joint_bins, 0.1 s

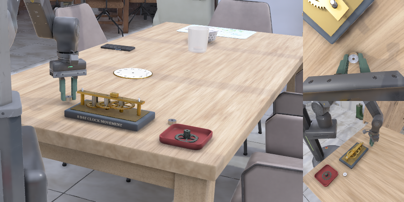R joints 24 52 86 0 43 -33, 503 -263 787, -1 0 -100, -17 99 0, 25. Torso joints 426. Base. Camera -1093 -39 1301, 90 -29 -31, -29 -95 4

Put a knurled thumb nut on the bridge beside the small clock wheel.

129 121 130 127 133 87 43 128 128 128 128
